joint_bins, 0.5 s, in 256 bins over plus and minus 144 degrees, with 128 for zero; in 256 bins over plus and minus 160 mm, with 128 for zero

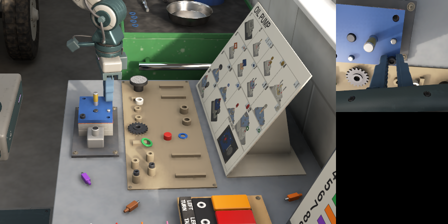R joints -6 11 -26 118 6 52 147, 441 -118 63, -1 0 -100, -16 99 1, 12. Torso joints 422. Base. Camera 431 -1311 766, 12 84 -53, 99 -11 5

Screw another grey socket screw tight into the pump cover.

128 128 128 128 128 128 128 63 128 128 128 128
